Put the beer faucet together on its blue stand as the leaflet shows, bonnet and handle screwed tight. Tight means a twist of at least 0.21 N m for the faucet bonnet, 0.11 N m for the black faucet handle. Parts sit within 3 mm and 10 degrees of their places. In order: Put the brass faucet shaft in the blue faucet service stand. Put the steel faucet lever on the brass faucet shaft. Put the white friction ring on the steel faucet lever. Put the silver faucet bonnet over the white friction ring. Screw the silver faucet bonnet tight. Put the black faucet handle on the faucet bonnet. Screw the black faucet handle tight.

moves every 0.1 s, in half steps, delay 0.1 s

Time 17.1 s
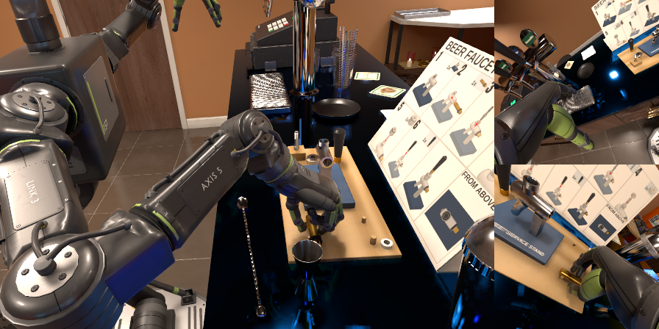C532 R522606366500600500600500499017t516529624i523562625m506560626r490540566l478539559e451567305 L464540499499600499401499487096t515512623i521394624m504394625r487393622l472396602e415534555

Rt499503500i500496500m500500499
R496500500501500502500t500504500i500496500m500501499
Rt500499500i500499500m500498499
Rt501505498i499497498m500493498r500500499
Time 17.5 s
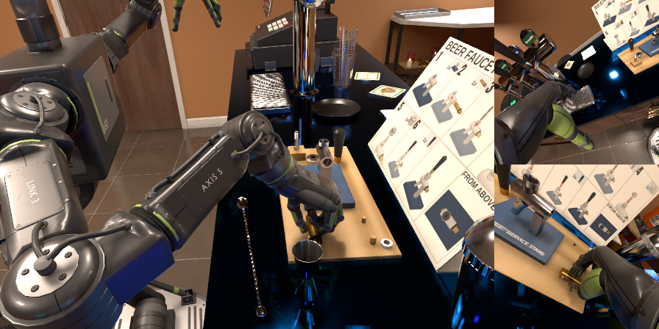C532 R522607366499600501600501499013t515532624i524560626m506560625r490540566l478539559e451567304 L464540499499600499401499487096t515512623i521394624m504394625r487393622l472396602e415534555

Rt501513496i499493497m500490497r500500497l501500497
Rt502519494i498490497m499488496
Rt502517494m499489495r500500497
Rr500500497l501500498
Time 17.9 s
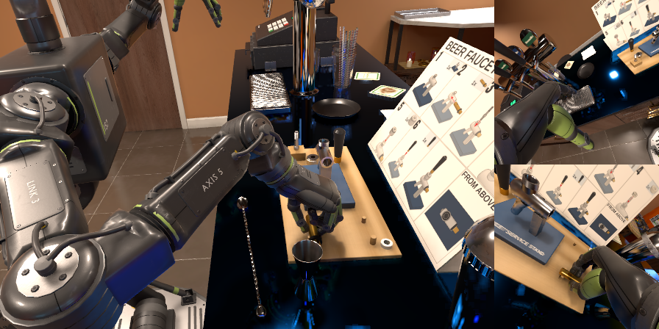C532 R522607366499600501600501499010t515533624i523559625m506559626r490540563l479539557e451567304 L464540499499600499401499487096t515512623i521394624m504394625r487393622l472396602e415534555

R497500499l501500498
R497496499r500500497l500500498
R497478499r500500497l500500498
R502458504
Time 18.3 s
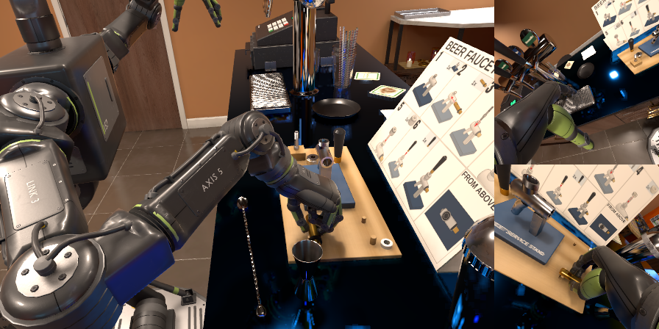C532 R522606366499600501600501500010t515534623i523559625m506559626r490540560l479539554e451567304 L464540499499600499401499486096t515512623i521394624m504394625r487393622l472396602e415534555

R514444520500500504500i499491496r500501498l500501498
R527442536501500506500t500510497i500494498m500493497r500501498e556490536
R536450545501500508500t500513496i499493497m500492496
R537462549499500507500t501515495m499491496r499501499l500501499
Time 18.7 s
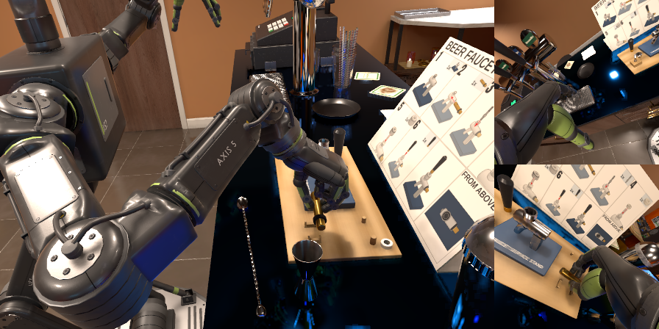C532 R526596371496600501600504500010t515533623i524558625m507557625r490541557l479540552e458566309 L464540499499600500401499486096t515512623i521394624m504394625r487393622l472396602e415534555

R532472547499500507500t501517494i498492497
R526476539500500504500m499491496r500501499l500501499
R517482532501500502500t501518494i499492497m500490496r500502499
R510488526
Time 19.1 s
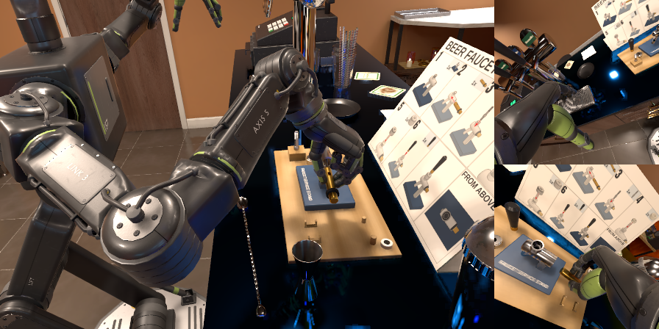C532 R533590380491600500600509500009t515533623i523558625m506557625r490542556l478541551e470565319 L464540499499600499401499487096t515512623i521394624m504394625r487393622l472396602e415534555

R505492515500500500500
hold
hold
hold
hold
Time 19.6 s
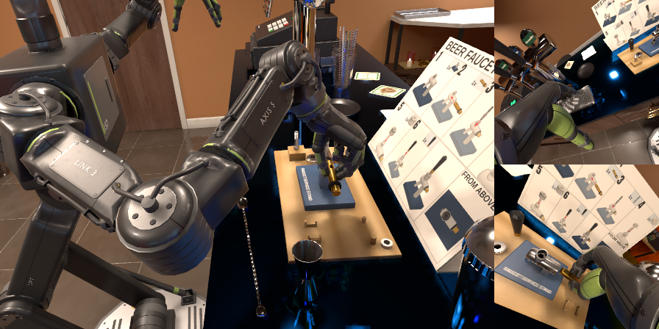C532 R534589383491600500600509500009t515533624i523558625m507557626r490543556l478542551e473564323 L464540499499600499401499487096t515512623i521394624m504394625r487393622l472396602e415534555

hold
R497498499
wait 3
R495496502490500493500
R494494507481498487500m498489494
R493494510477496484500
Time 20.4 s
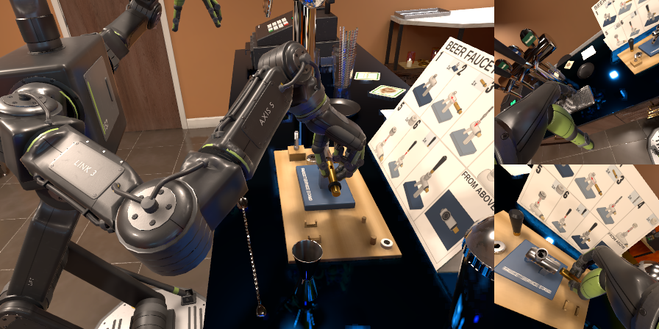C532 R534590383492600498600508499009t515533624i523558625m507557626r490543556l478542551e473564323 L464540499499600499401499487096t515512623i521394624m504394625r487393622l472396602e415534555

R493494510480498485500
R495496513487498491500
R498496516
R499498518500500500500
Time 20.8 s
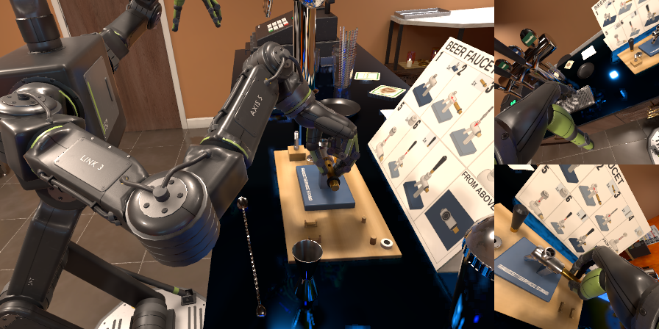C532 R534589385503599484600497501009t515533624i523558625m505556625r490543556l478542551e475564326 L464540500499600499401499487096t515512623i521394624m504394625r487393622l472396602e415534555

R497500519t501508497i499496499m501497499
R498500516i499495499
R498498510t499494504i501501502m501502504r500497510l501498509
Rt499495504i501500502m500501503
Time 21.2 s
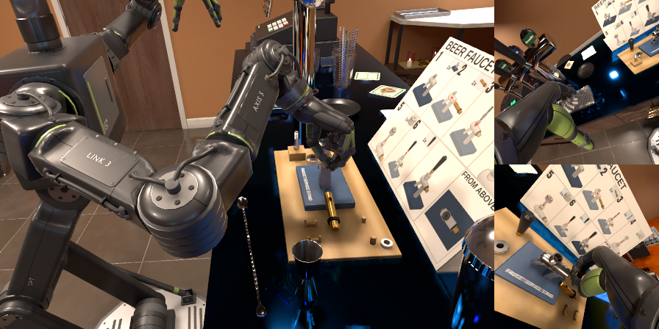C532 R534589389503599484600497501000t516544621i522553624m506550622r490543556l478542551e477564329 L464540500499600499401499487096t515512623i521394624m504394625r487393622l472396602e415534555

Rt499497503i501499501m500500502
Rt500499501i501500501m500504501l500500502
R497494488506500499500t500486500i500517500m500518500
R497490475513500501500t500483500i500519500m500520500
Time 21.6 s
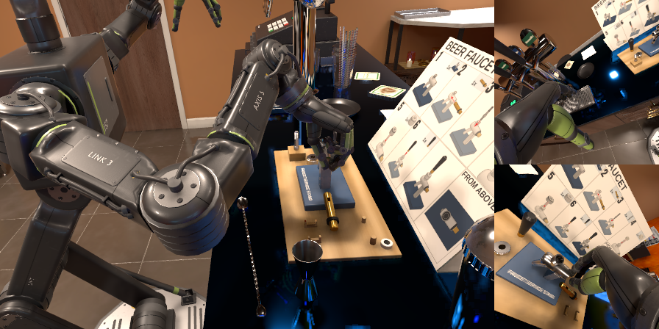C532 R534589390503599484600497501000t515539625i524553626m506552625r490540566l479539560e477564330 L464540499499600499401499487096t515512623i521394624m504394625r487393622l472396602e415534555

R496504467523502503500t500485500
R494524463529502502500
R494538463534502502500m500502500
R495542465534502502500
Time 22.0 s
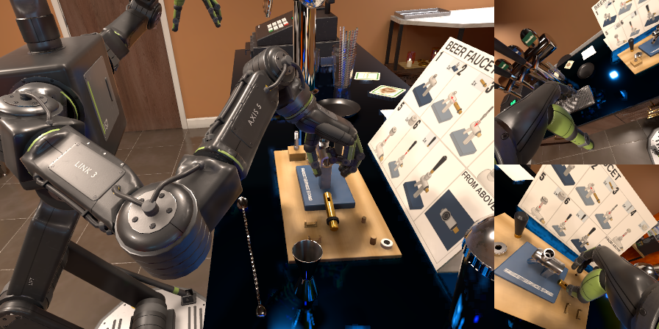C532 R533591385501600499600499500033t515523625i524571626m506571625r490540566l479539560e471567321 L464540500499600499401499487096t515512623i521394624m504394625r487393622l472396602e415534555

R496538471529502500500
R496532477524502500500
R496520486516502502500
hold
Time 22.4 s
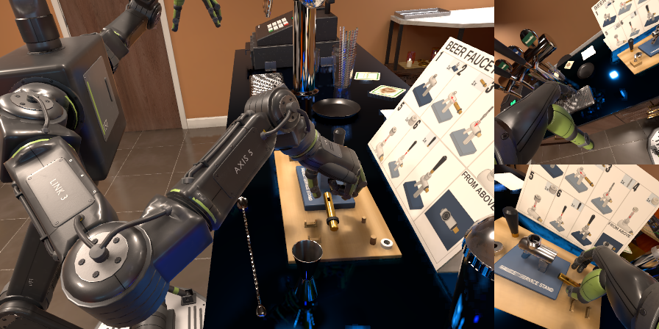C532 R533599379500598521600500498035t515522625i524572626m506572625r490540566l479539560e460571311 L464540499499600499401499487096t515512623i521394624m504394625r487393622l472396602e415534555

R497498499502500499500
hold
R497498499
Rt500504500i500497500m500498500
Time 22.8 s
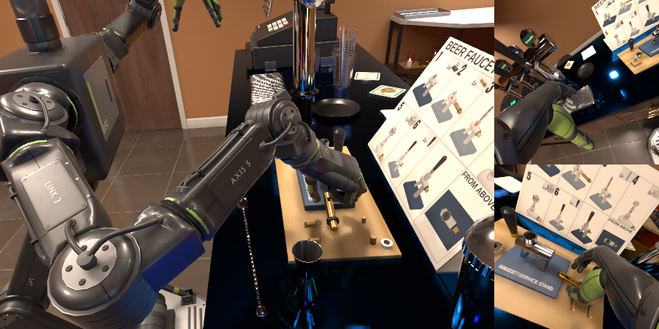C532 R532600379500597524600501498035t515522625i524572626m506572625r490540566l479539560e458571310 L464540499499600499401499486096t515512623i521394624m504394625r487393622l472396602e415534555

R497506499t500507500i500494500m500495500
R498516501m500495500
R498522501t500506500i500494500m500495500
R498520501t500505500i500494500m500495500
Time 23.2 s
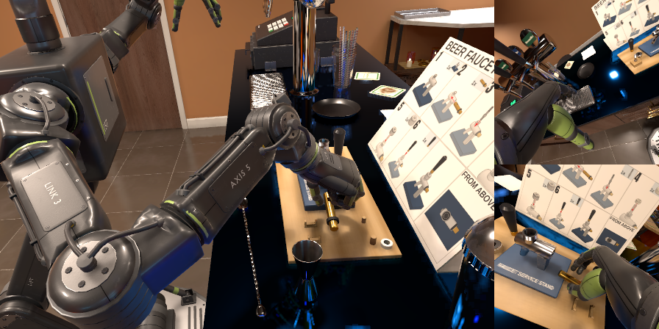C532 R532603379500597524600501498024t515528625i524566626m506567625r490540566l479539560e458571310 L464540499499600499401499487096t515512623i521394624m504394625r487393622l472396602e415534555

R499516498t500505500i500494500m500495500
R497510499t500505500i500494500m500495500
R497506499t500505500i500494500m500495500
Rt500500499i500499500m500495500
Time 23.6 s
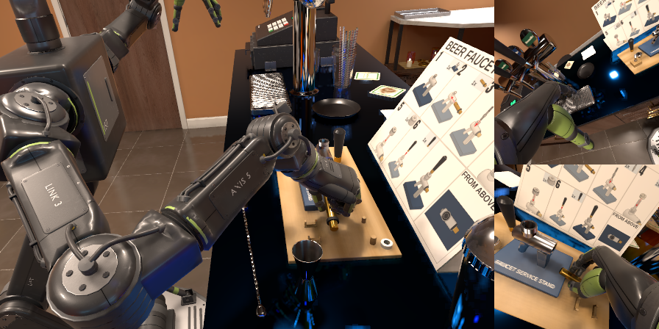C532 R532606378500597525600500498013t515533625i524560626m506561625r490540566l479539560e457573310 L464540499499600499401499487096t515512623i521394624m504394625r487393622l472396602e415534555

Rt500506498i499496498m500498499
Rt501515495i498492497m500495497r500501498l500500498
Rt502522493i498489496m499493496r500500497
Rt502522492i498489496m499492496r500500497l501500497
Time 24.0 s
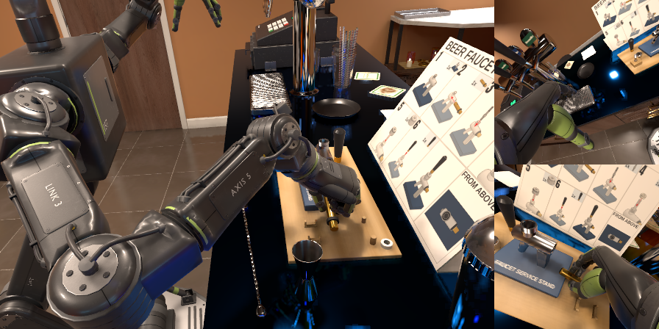C532 R533606378500597525600500498011t515533624i524559626m507560625r490540565l479539559e457573310 L464540499499600499401499487096t515512623i521394624m504394625r487393622l472396602e415534555

Rr500500497
Rr500500497l501501498
Ri498488496r500500497l501500498
Rr500500497l500500498
hold
R498496501r500501497l500500498
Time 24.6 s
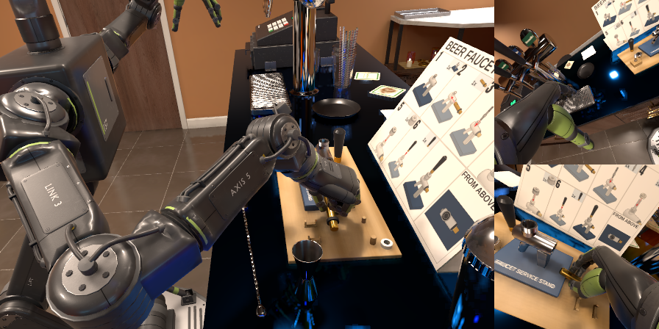C532 R532606378500597525600500498010t515534624i524559626m506560625r490540560l479540555e457573310 L464540499499600499401499486096t515512623i521394624m504394625r487393622l472396602e415534555

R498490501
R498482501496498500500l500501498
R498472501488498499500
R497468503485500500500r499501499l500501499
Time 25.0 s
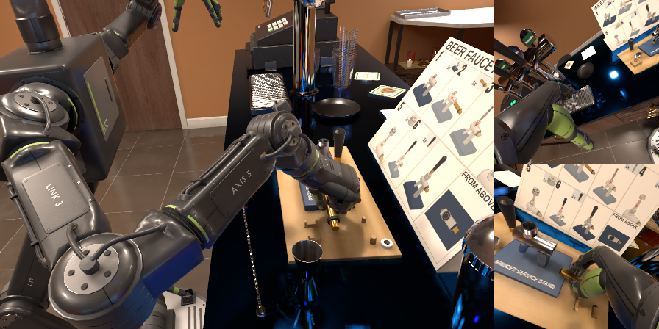C532 R532605378500597523600501498010t515534624i525559626m506560625r490541557l479540553e458572310 L464540499499600499401499487096t515512623i521394624m504394625r487393622l472396602e415534555

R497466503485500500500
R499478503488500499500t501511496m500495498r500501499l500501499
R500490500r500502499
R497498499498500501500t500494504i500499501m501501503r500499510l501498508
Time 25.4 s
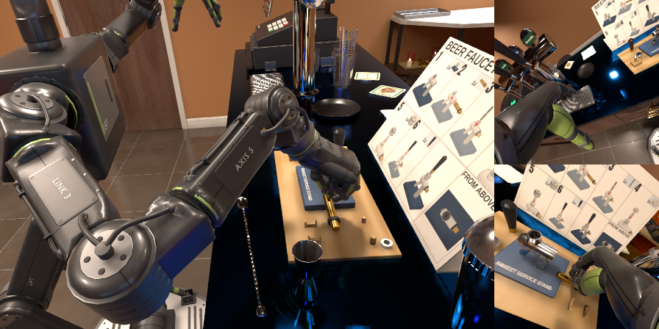C532 R533599379500599513600500499000t515546621i523553624m506554622r490542556l478541552e462571313 L464540499499600499401499487096t515512623i521394624m504394625r487393622l472396602e415534555

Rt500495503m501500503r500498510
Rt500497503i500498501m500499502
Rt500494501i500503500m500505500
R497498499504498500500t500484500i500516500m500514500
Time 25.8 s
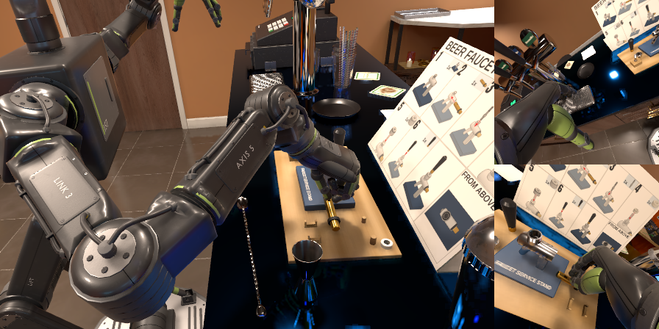C532 R532599379500599512600500499000t515541624i524553625m506554625r490540565l479539559e462570313 L464540499499600499401499487096t515512623i521394624m504394625r487393622l472396602e415534555

R499500498509498500500t500485500
R498502496511496500500i500511500
R498504496511496500500
R498506496511496500500
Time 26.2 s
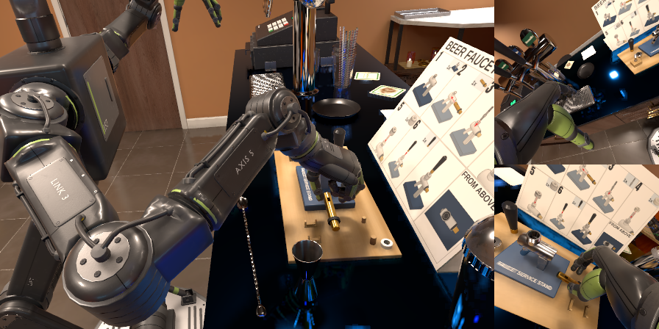C532 R532599379499599517600501500025t515527624i524567625m506567625r490540566l479539560e460571312 L464540499499600499401499487096t515512623i521394624m504394625r487393622l472396602e415534555

R499510498511496500500
R499512498
R499514498
R497516499
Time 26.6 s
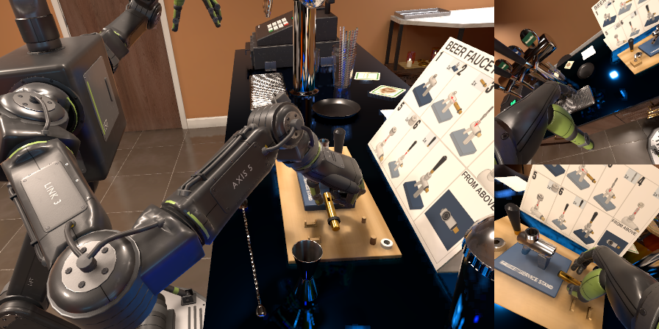C532 R533602378499597524600500503027t515526624i524568625m506568625r490540566l479539560e458572310 L464540499499600499401499487096t515512623i521394624m504394625r487393622l472396602e415534555

R498514501
R498512501
R498510501
R497506499
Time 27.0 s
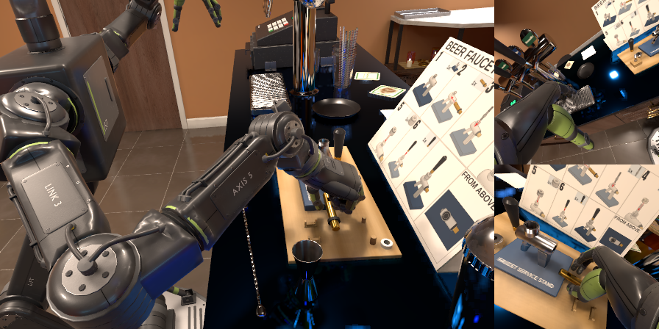C532 R533605378499597524600500503027t515526624i524568625m506568625r490540566l479539560e457573310 L464540499499600499401499486096t515512623i521394624m504394625r487393622l472396602e415534555

R497504499502500499500
hold
hold
hold
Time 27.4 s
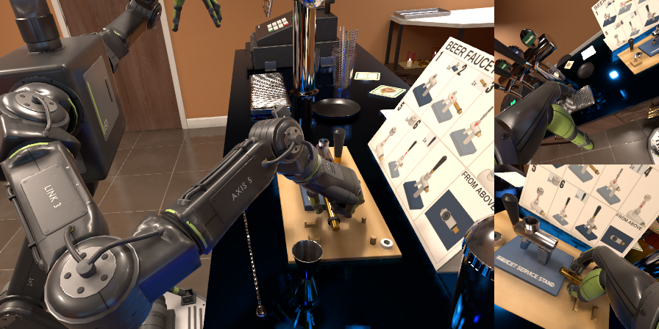C532 R533607378499597525600500503027t515526624i524568625m506568625r490540566l479539560e456573310 L464540499499600499401499487096t515512623i521394624m504394625r487393622l472396602e415534555

Rt500506500i500496500m500495500
R499498503499498503500i500495500
Rt500506500m500495500
R498496501500500500500t500505500i500495500m500495500
Rt500504500i500495500m500495500
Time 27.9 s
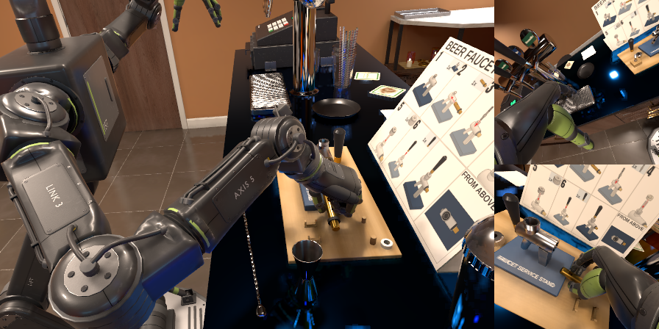C532 R533607379498597524600501504016t515531625i524563625m506562625r490540566l479539560e457573310 L464540499499600499401499487096t515512623i521394624m504394625r487393622l472396602e415534555

Rt500499500i500495500m500495500
Rt500503499i500499500m500499499
Rt501509497i499498499m500497498r500500499l500500499
Rt501516495i499497498m499496497r500500497l500500497
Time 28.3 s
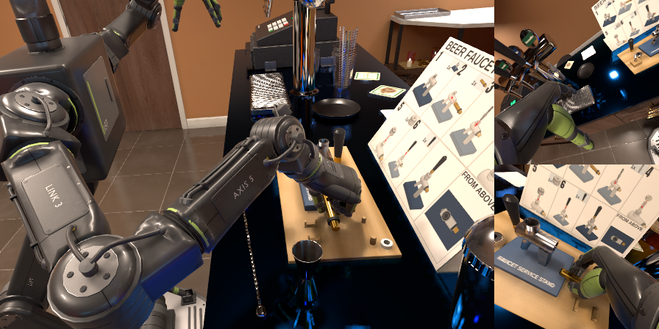C532 R533606379498597524600501503014t515531625i524560626m507560626r490540566l479539560e457573310 L464540499499600499401499487096t515512623i521394624m504394625r487393622l472396602e415534555

Rt502517495i499494498m499493497
Rt501515496i499493498r500500497
Rt501513496r500500497l501501498
Rm500492497l501501498
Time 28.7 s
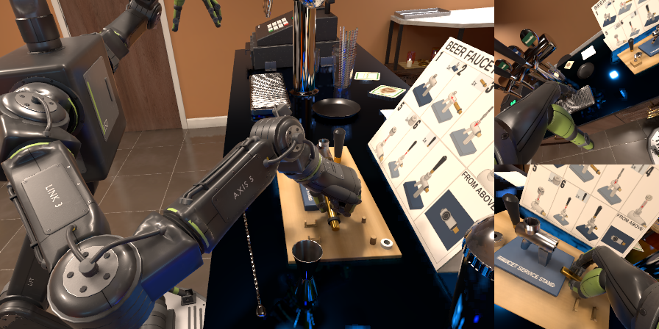C532 R533607379498597524600501503011t515534624i524560625m506560625r490540562l479539557e457573310 L464540499499600499401499487096t515512623i521394624m504394625r487393622l472396602e415534555

Rr500500497l501501498
R497494499l500500498
R497490499r500501497l500500498
R498482501496500500500
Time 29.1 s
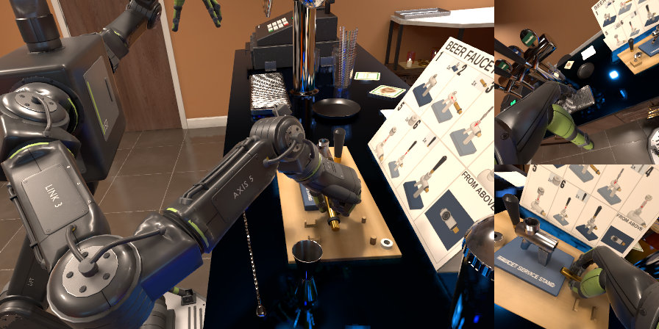C532 R533606378498597524600501503011t515534624i524560625m507560625r490540559l479540554e457573310 L464540499499600499401499487096t515512623i521394624m504394625r487393622l472396602e415534555

R499476503488502499500r500501498l500501498
R497474503484502498500
R499474503485502500500
R499482503491502500500m499493497r499501499l500501499
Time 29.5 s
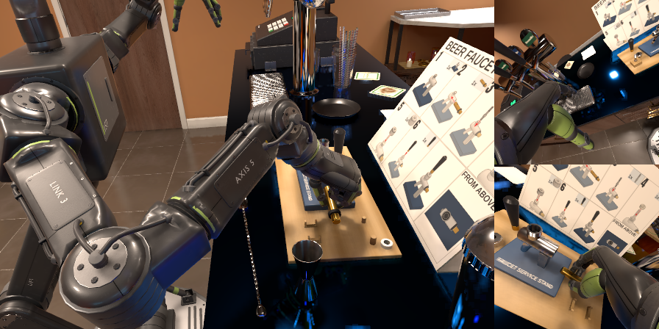C532 R533602379499599516600501502011t515534624i524560625m507560625r490541557l478541552e460572312 L464540499499600499401499486096t515512623i521394624m504394625r487393622l472396602e415534555

hold
hold
hold
R498480505493500499500
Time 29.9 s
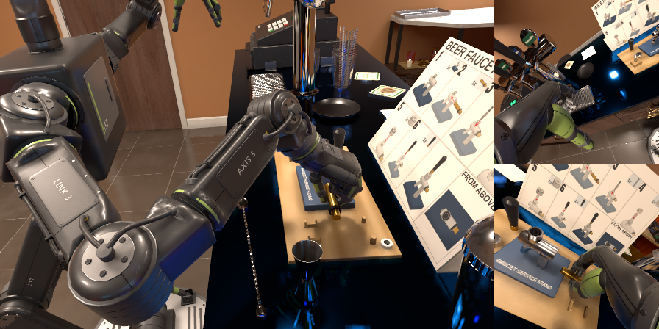C532 R533601379499599513600501501011t515534624i524560625m506560625r490542556l478542551e461571313 L464540499499600499401499487096t515512623i521394624m504394625r487393622l472396602e415534555

R498462510485500500500
R499456513482500499500
R500458515482500499500
R501466517487500499500
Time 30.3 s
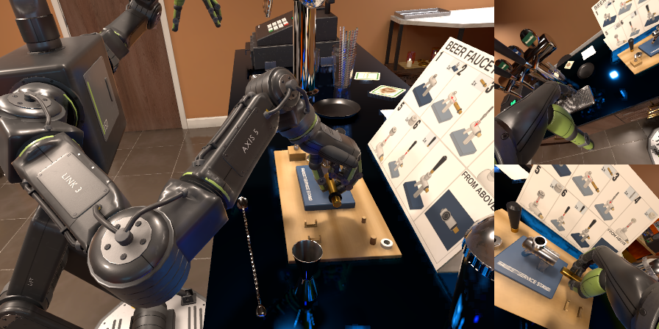C532 R533594380500600503600500501011t515534624i524560625m506560625r490542556l478542551e466569317 L464540499499600499401499486096t515512623i521394624m504394625r487393622l472396602e415534555

R498478516491500500500
R498488510
hold
hold
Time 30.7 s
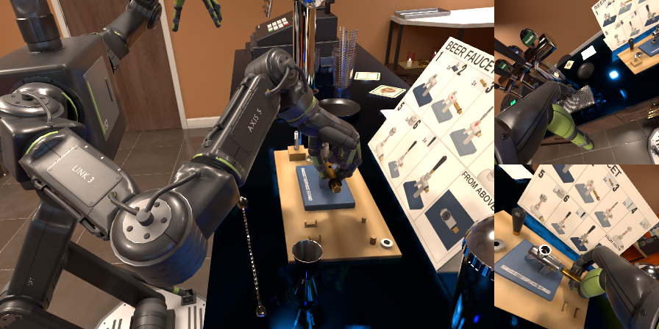C532 R533590383500600497600500501011t515534624i524560625m506560625r490542556l478542551e471567321 L464540499499600499401499487096t515512623i521394624m504394625r487393622l472396602e415534555

hold
R499498503
R500500509
R499498513
R498498516
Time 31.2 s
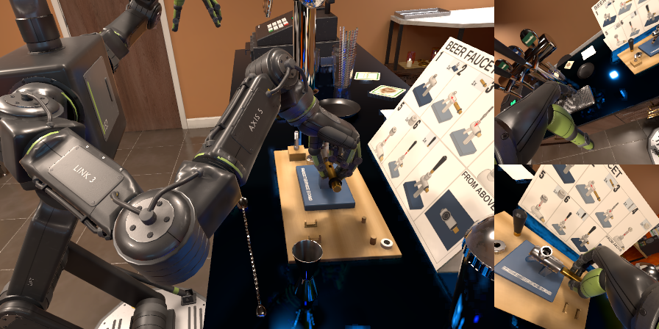C532 R534590384500600497600500501011t515534624i524560625m506560625r490542556l478542551e471567322 L464540499499600499401499487096t515512623i521394624m504394625r487393622l472396602e415534555

R496496521
R497498523
R498498516
R498498510
